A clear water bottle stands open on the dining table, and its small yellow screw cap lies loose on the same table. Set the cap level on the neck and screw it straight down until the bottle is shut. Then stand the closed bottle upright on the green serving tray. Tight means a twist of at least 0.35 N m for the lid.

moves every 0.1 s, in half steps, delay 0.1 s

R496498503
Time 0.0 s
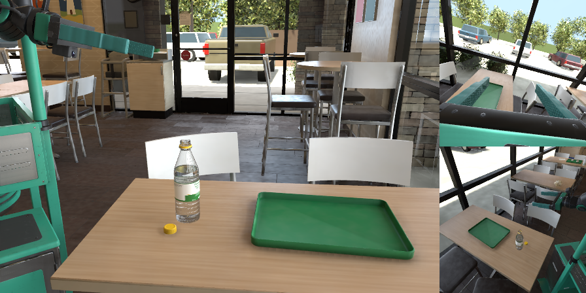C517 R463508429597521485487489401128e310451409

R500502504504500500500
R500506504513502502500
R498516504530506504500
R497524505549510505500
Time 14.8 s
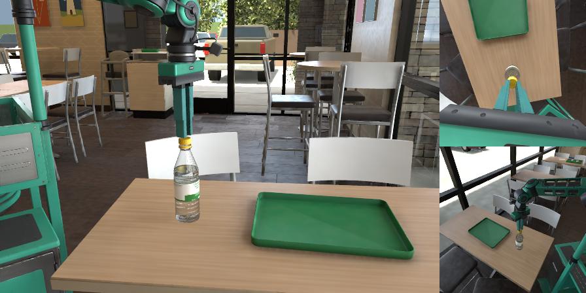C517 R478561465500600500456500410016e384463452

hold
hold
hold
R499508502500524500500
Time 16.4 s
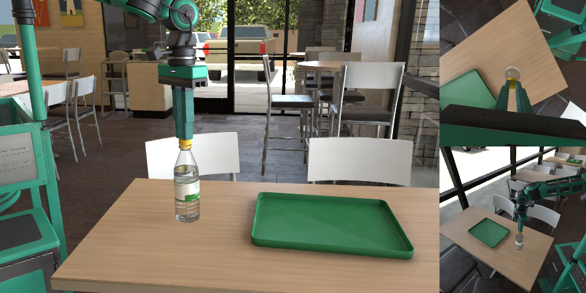C517 R478562465500600500438500579017e383458440

R500512504500614500500
R501512503500616500500
R501512503500618500500
R501512503500614500500
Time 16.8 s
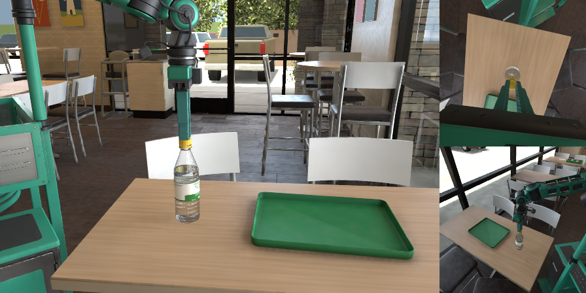C517 R478562466500600500514500599017e385458437

R501512503500616500500
R501512503500616500500
R500512500500612500500
R500512500500592500500
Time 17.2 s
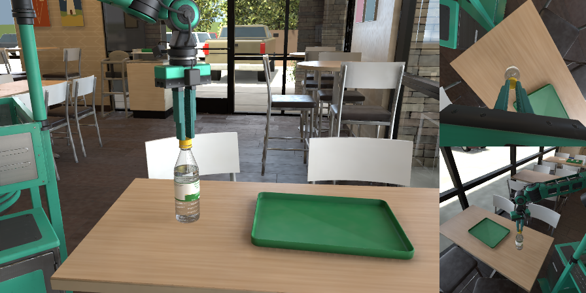C517 R478562466500600500581500558017e386458433

R500512500500570500500
R499506502500538500500
R499498502500508500500
R497496501500460500500e504502504
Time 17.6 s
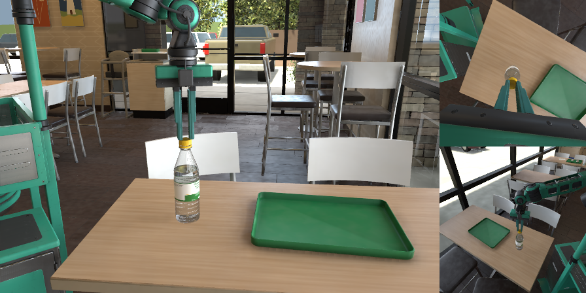C517 R478562465500600500598500521017e388458431

R497494501500416500500
R495494502500390500500
R497500501500394500500
R499514502500432500500
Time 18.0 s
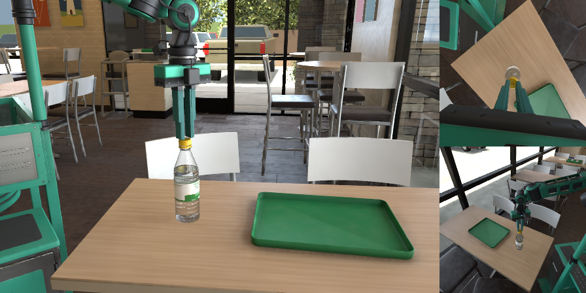C517 R478562465500600500570500572016e386458434

R499526502500474500500
R497530501500500500500
R499536502500510500500
R499538502499526502500
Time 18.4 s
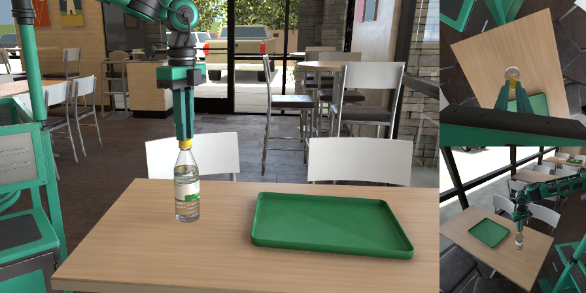C517 R478562465500600501555499584016e385458434

R499538502499544502500
R497538501499570502500
R497538501499590502500
R497538501499600502500
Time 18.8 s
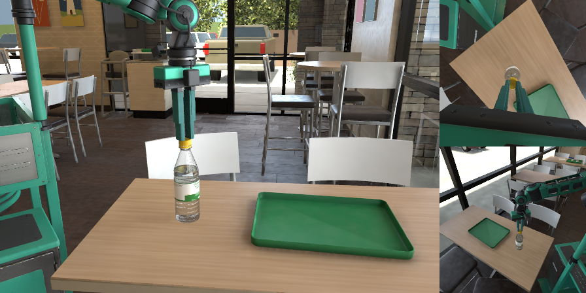C517 R478562465500600500581500559016e386458433

R497538501499600502500
R498538499499586502500
R498538499499564502500e525510495
R498538499497538501500e523510498
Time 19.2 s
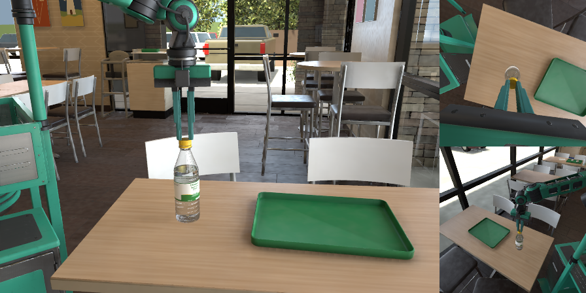C517 R478562465500600501600500502017e387458430

hold
R497538501499506502500
hold
hold
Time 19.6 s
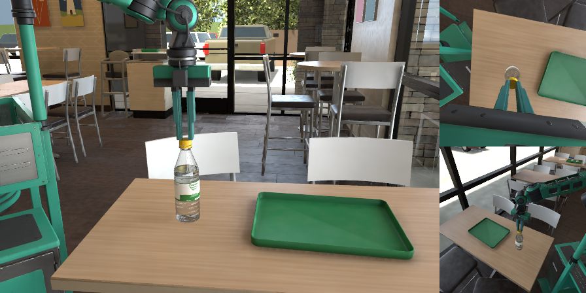C517 R478562465501600500600499492017e387458431

R496518500
R496500500
R497490501
R499482502503504499500
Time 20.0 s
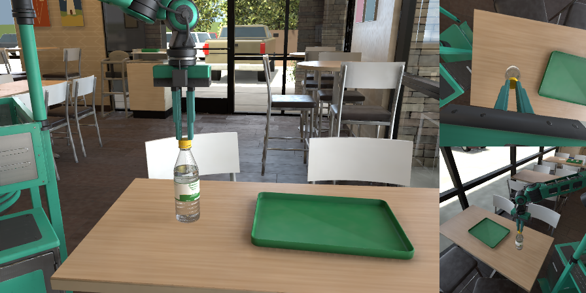C517 R478562465500600500600500492016e387458431

R498484499512512495500
R497492496526522488540
R497498492541532485500e467480427
R495496493553540484500
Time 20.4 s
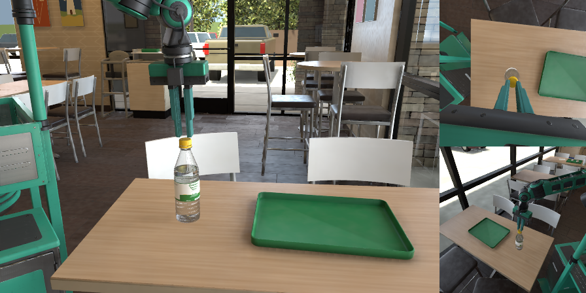C517 R478560465506599511598497481016e384456425

R494494499553536488500
R495494497545530491500
R497498501527516496500
hold
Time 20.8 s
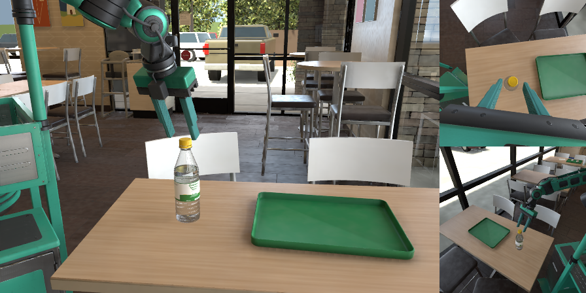C517 R477560463519590539591499458056e374452414

hold
R499498502502500501500
hold
hold
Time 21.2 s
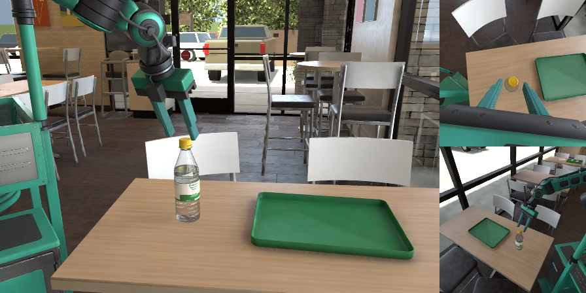C517 R477560463520589542590500457056e374452413

R503512508
R506526514
R507532517
R504524513499500497500
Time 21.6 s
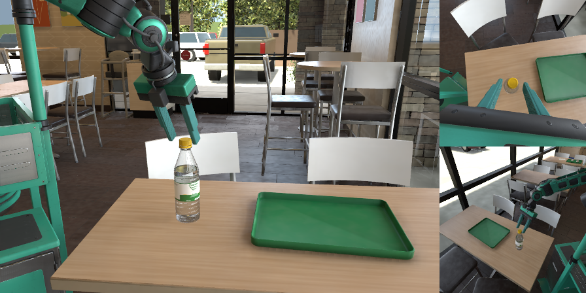C517 R478563465519589542590501457056e376452413

R503516508
hold
R499502502
R498500504500500500460
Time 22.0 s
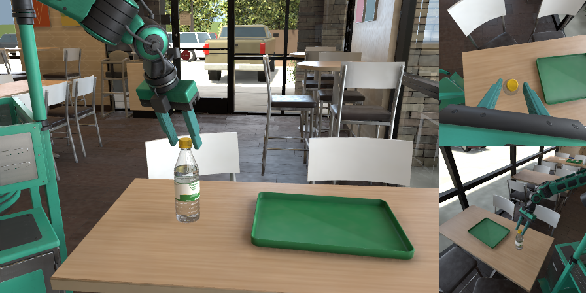C517 R479566466520589542590500457056e378453414

R498500504500500500460
R499498502500500500460
hold
R499498502500500500460
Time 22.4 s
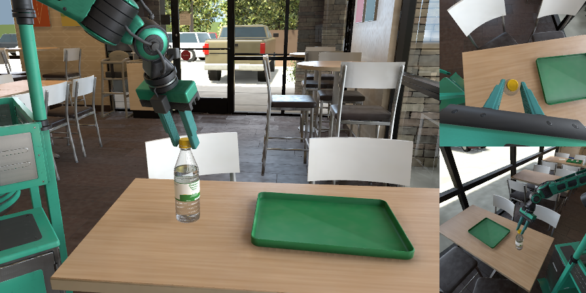C517 R479566466520589542590500457031e378453414

R498498504500500500490
R499496502500500500490
R499486502500500500490
R499470502
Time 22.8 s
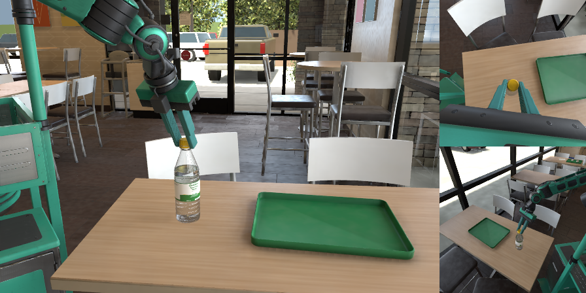C517 R479566466520589542590500457030e378453414

R501452503
R506440501500502500500
R523444498500504500500
R543456495500508500500
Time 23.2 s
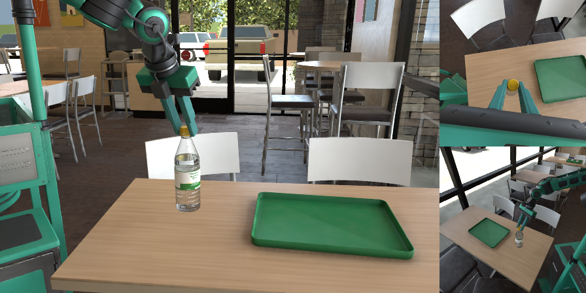C517 R480557466520589541590500456030e375452414

R570478490500512500500
R589490489501514498500
R608498485501518498500
R615496484501520498500
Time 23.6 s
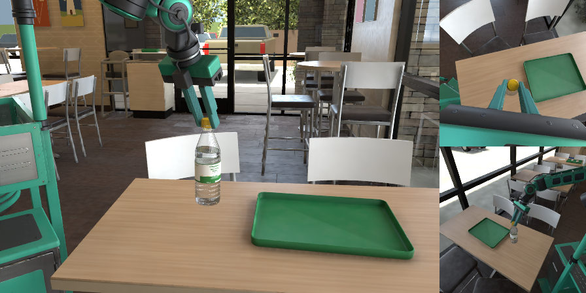C517 R495553463523589540586500449030e383455413

R623496483499522497500
R623498483499522497500
R621496482501522498500
R619496481501520498500
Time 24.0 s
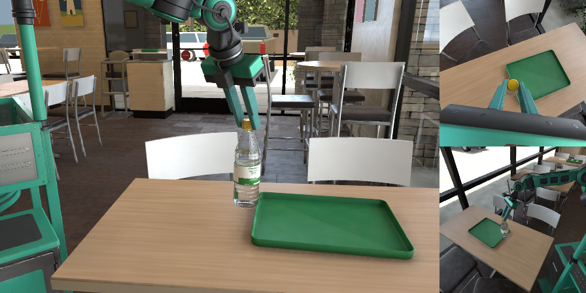C517 R520553460529589535578500437030e400463413

R611498484499520497500
R600504488499518497500
R579514490501514498500
R557524493501510498500
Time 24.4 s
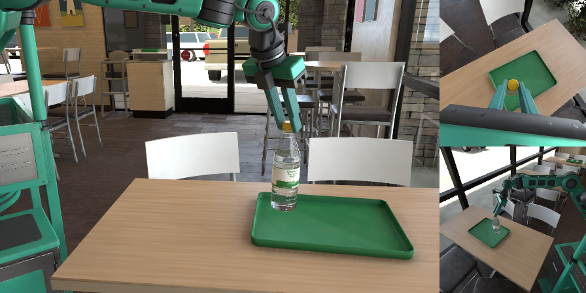C517 R543554456533589531569500427030e417476415

R532532498
R513534502499502497500
R502528501
R497520501
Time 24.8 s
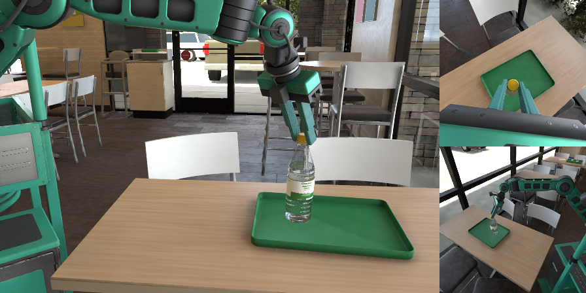C517 R549562455535589530566500425030e424482415

R498516499
R497514501
R496506503
R496500503
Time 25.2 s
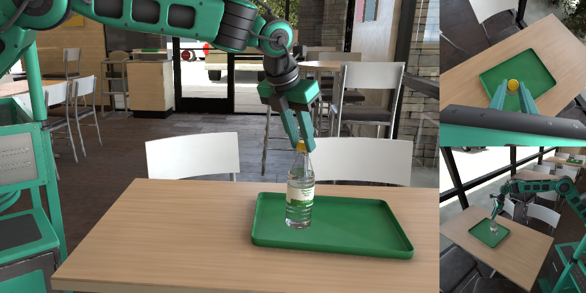C517 R549565455535589530566500425030e424483415

hold
hold
R499502502500500500530
hold
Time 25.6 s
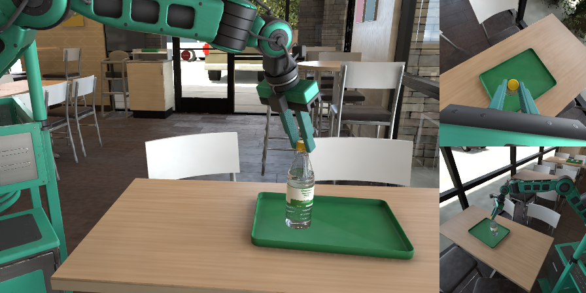C517 R549565455535589530566500425030e424483415

hold
hold
hold
hold
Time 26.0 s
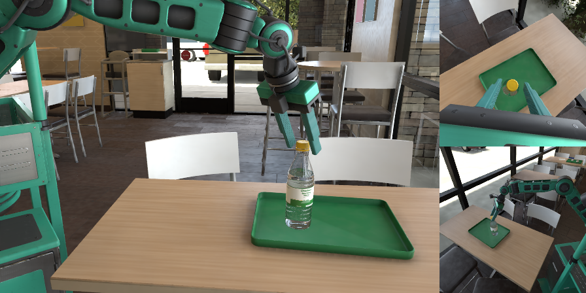C517 R549566455535589530566500425060e424483415

R496492500
R491478496
R483458489500500500530
R475440483
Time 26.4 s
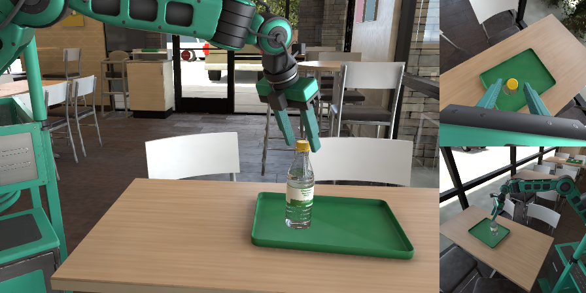C517 R548563454535589530566500425060e423482415

R471428478
R467422477
R472432479
R479452487
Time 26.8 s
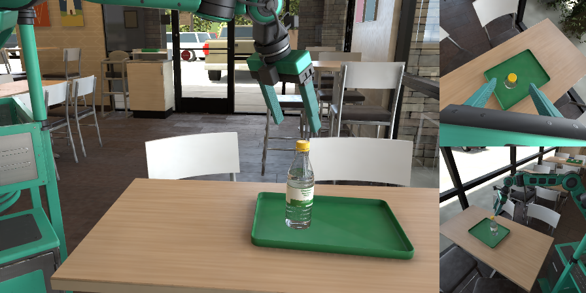C517 R542548449535589530566500425090e417475412

R487470491
hold
hold
hold
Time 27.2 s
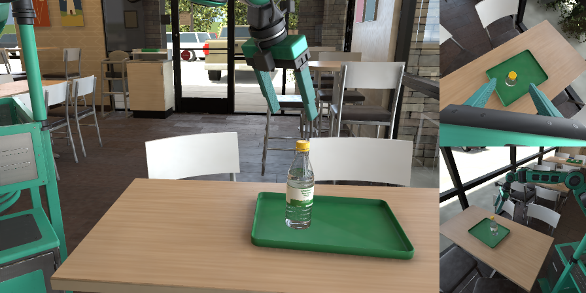C517 R540543448535589530566500425090e413473410

hold
hold
hold
hold
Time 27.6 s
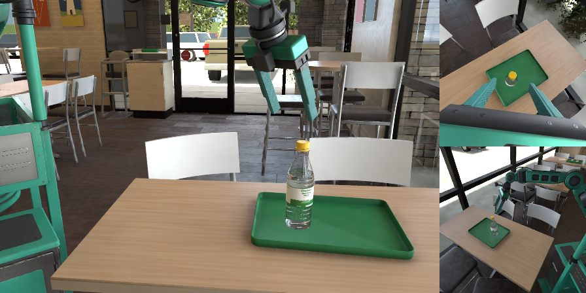C517 R540543448535589530566500425090e413473410

hold
hold
hold
hold
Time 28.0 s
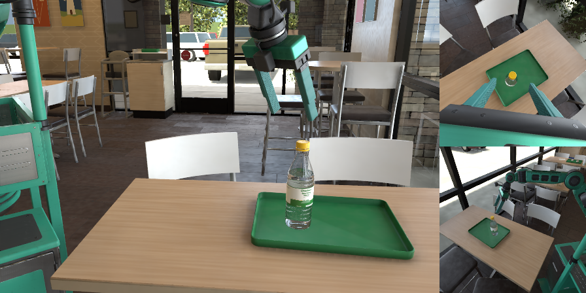C517 R540543448535589530566500425090e413473410

hold
hold
hold
hold
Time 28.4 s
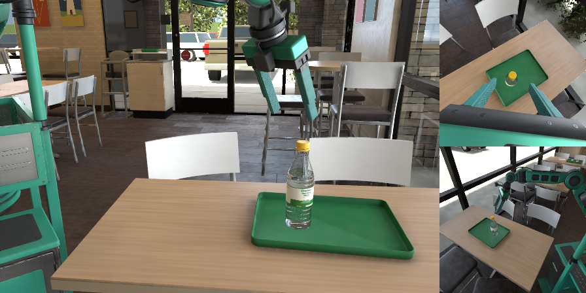C517 R540543448535589530566500425090e413473410

hold
hold
hold
hold
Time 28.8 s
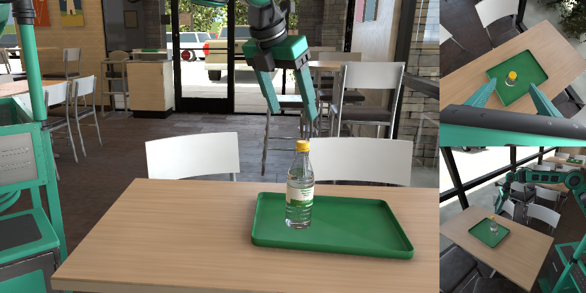C517 R540543448535589530566500425090e413473410

done
